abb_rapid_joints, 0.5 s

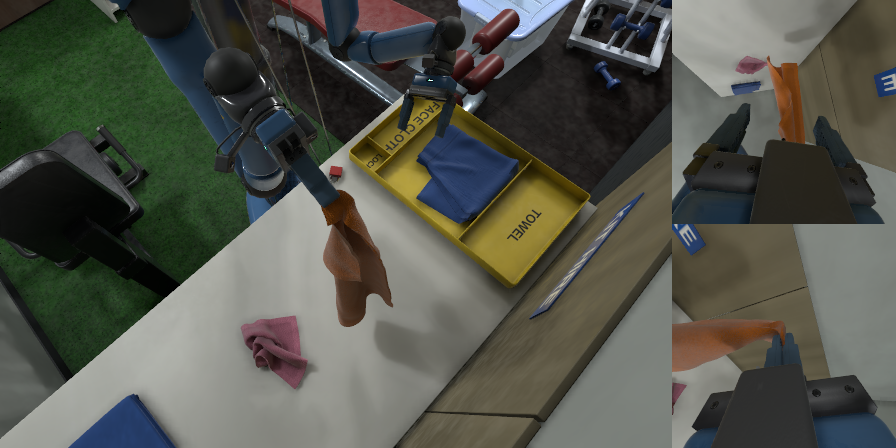R joints 7 36 145 1 -107 -80, 566 -269 695, 96 -9 -27, 24 -19 95, 5. L joints 14 -2 126 59 -98 99, 464 119 380, 38 -78 -50, 90 20 38, 92. Torso joints 842. Base. Camera 781 -435 1206, -32 26 -91, 70 71 -4
T_ROB_R: MoveAbsJ [6.9,36.4,145.1,1.3,-106.9,-80.4], vmax, fine, tool0;
T_ROB_R: g_MoveTo 4.8;
T_ROB_L: MoveAbsJ [14.5,-1.9,126.2,59.2,-97.9,99.3], vmax, fine, tool0;
T_ROB_L: g_MoveTo 92.0;
Set_torso [842.1];
Set_base [0.0,0.0,0.0];

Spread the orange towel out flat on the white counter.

T_ROB_R: MoveAbsJ [-1.4,35.9,144.9,0.8,-106.8,-82.2], vmax, fine, tool0;
T_ROB_R: g_MoveTo 0.0;
T_ROB_L: MoveAbsJ [14.0,-3.0,125.5,62.1,-94.4,98.5], vmax, fine, tool0;
Set_base [-0.1,0.0,0.0];
